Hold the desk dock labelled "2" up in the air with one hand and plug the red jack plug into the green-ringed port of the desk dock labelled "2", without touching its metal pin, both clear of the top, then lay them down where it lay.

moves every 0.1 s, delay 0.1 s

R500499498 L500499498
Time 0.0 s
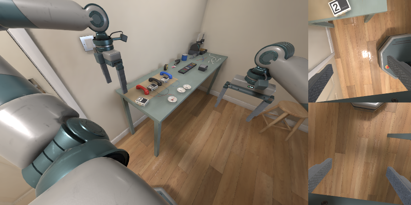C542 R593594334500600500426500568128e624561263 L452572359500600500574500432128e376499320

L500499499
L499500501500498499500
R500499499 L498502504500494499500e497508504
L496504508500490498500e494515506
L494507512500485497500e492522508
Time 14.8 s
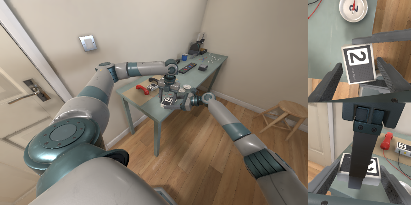C542 R522624385419543540544498590089e594598274 L522625383500600500590500455081e437562377

L501474500
L505464507500502500500
L510461517500505500460
L518472532500510500460
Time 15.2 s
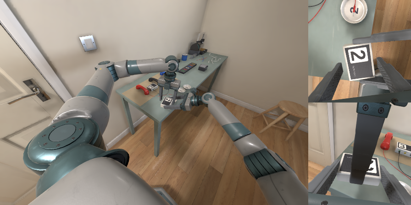C542 R522623385419543540544498590089e594598274 L522619384500600500589500455081e438560377

L526486546500514500460
L531498555500517500478
L533505559500518500500e547498503
L532512557501517500500
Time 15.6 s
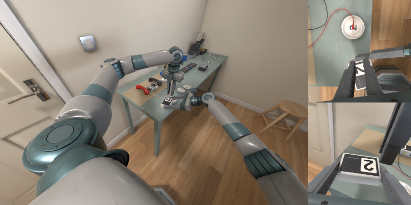C542 R522624385419544540544498590089e594598274 L529612397500600499583500444019e447557379

L529521551502515499500
L521534537502511499500
L512545522502507500500
L505546510
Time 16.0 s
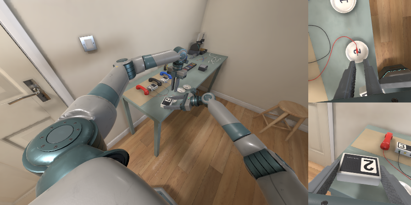C542 R522624385419543540544498590089e594598274 L539619414500600498572499430019e461559379

L502539503
L500525500
hold
hold
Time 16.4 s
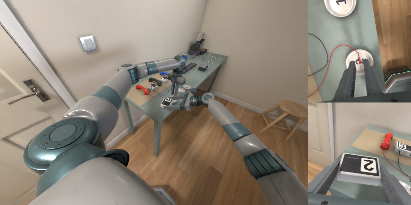C542 R522624385419543540544498590089e594598274 L540632416500600499570500428019e464565378

hold
hold
hold
L499508498500499500500
L499517498500498500500
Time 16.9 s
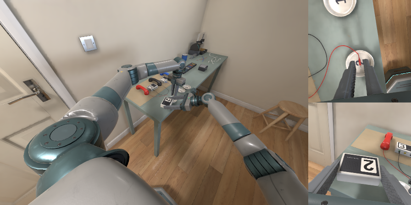C542 R522624385419543540544498590089e594598274 L540633416500600500570500428019e464566378

L499523498
L499523498e501509498
L500519499
L499516499
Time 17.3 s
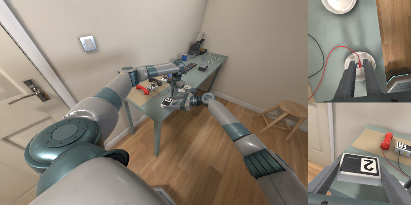C542 R522624385419543540544498590089e594598274 L540639416500600499571500429019e464569378

L500509499
L500505498
hold
hold
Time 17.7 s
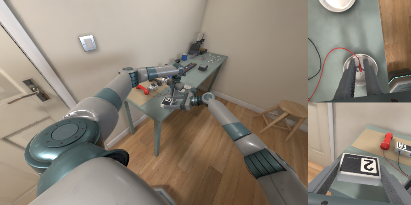C542 R522623385419543540544498590089e594598274 L540643416500600499571500430019e464569377

L500499498501500500481
hold
hold
hold
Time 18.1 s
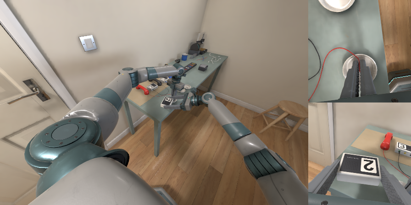C542 R522623385419543540544498590089e594598274 L540643416500600500571500429005e464569378

L500497499
L500487499
R500498499 L501474500500499499500
R502497501500503500500 L505461504500494499500
R504497505500505500500 L510455510500489500500
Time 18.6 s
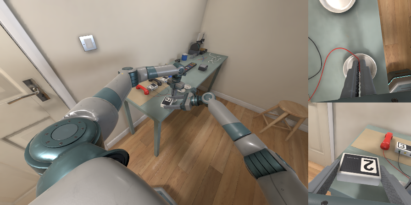C542 R522623385419543540544498590089e594598274 L540641416500600500571500430005e463568378

R508498509500509500500 L517457516500483500500
R511498514500512500500 L522464521500479501500
R513499516500515501500 L523470523500476501500
R514499518500516500500 L522474523500475500500
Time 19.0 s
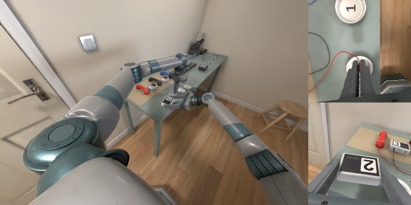C542 R524623388423544546551499586089e595598274 L544628421500600500581499442005e470562378

R514499519500517500500 L517477521501475500500
R514498520500518500500 L512480518501475500500
R515497519500518501500 L506485515501475500500
R515498519500518501500 L501488512501475500500
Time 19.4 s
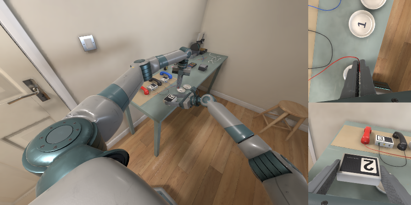C542 R528623395433544560566499575089e597598272 L550620428500600499594500466005e483558375

R516498519500518501500e503491503 L496492509501474500500
R515498518500517500500 L491495506501474500500
R514497516500516500500 L485499503501475500500e492499503
R511497514500514500500e494501503 L479502500500475500500
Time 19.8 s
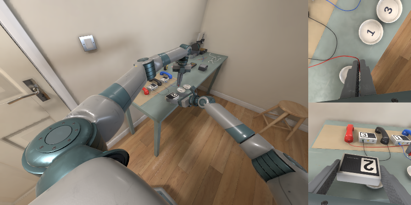C542 R533624401446544572580500561089e599595273 L550618432500600500600500494005e487556375

R507496512501511500500e484517501 L474506497500475500500
R507497509501509500500e476530498 L469510495500475500500
R506499505e479527497 L467512492499475500500
R505499502500504501500 L467511490499476500500
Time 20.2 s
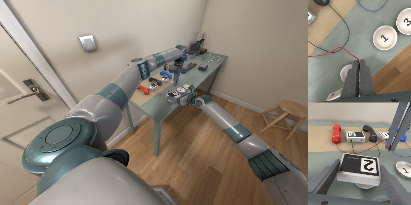C542 R536623406456544578587500550089e596598273 L543620433500600500597500522005e477557377

L477508485499481500500
L487504481500487500500
L496500484500493500500
hold
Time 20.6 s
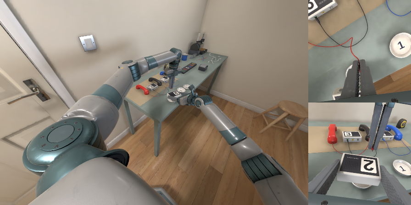C542 R538623407458544579588500547089e593603272 L535623429500600500590500544005e466560378

hold
R500498498
hold
hold
hold
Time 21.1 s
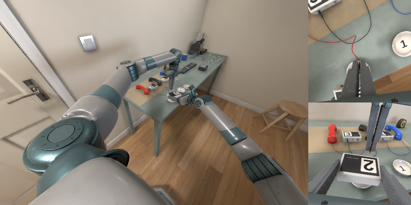C542 R538623407458544579589500547089e593603272 L534623427500600500589500546005e464561378

hold
hold
R500498498
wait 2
L501499497
L502500495499500499500
L503500493498500499500
L503500492498500499500
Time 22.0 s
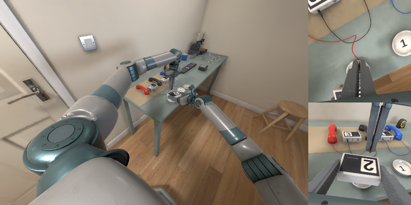C542 R538623407458544579589500547089e593603272 L535624427500600499589500546005e464561379

L504500491498500499500
L504501491498500499500
L504500491498500499500
L504500491
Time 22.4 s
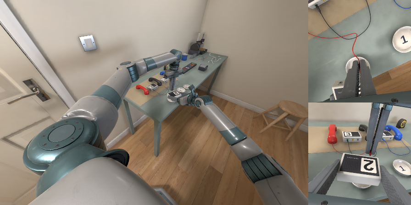C542 R538623407458544579589500547089e593603272 L536624424502600497589500546005e464562378

L503499492499500499500
L503499492
L503498493
L503498493
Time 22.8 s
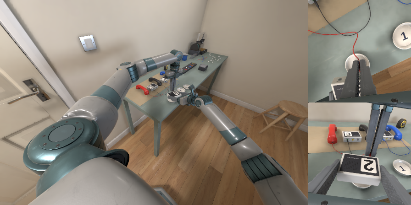C542 R538623407458544579589500547089e593603272 L537624422502600496589500546005e464562378

L503498493
L503499493499501500500
L503499492
L504499492
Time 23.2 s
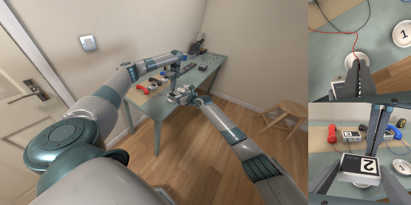C542 R538623406458544579589501546089e593603272 L538624421502600496589500546005e464562378

L504499492499501499500
L504499491
L504499490498501499500
R498497500 L505499490
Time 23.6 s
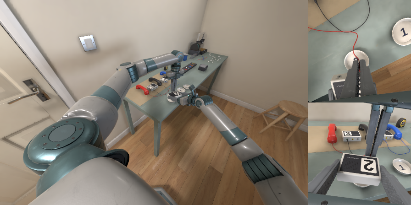C542 R538623406458544579589501546089e593603272 L538624420503600496589500546005e464563378

L505499489
L505499489498501499500
hold
hold
